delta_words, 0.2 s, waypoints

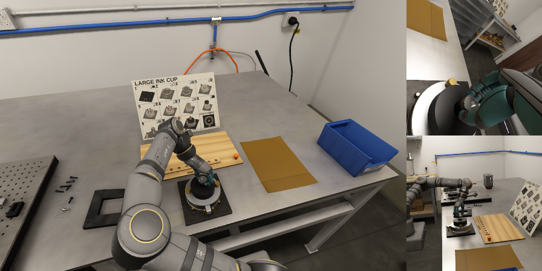R -1 551 409, 1 100 1, 84 0 -54, 22, tips 13 22 104, 20 56 105, 5 58 105. Base. Camera 660, 0 65 76, 100 0 0

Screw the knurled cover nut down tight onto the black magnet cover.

R left 1 down 1 near 1 cw 24 close 14t501507498i499497499m500497499 B501500500
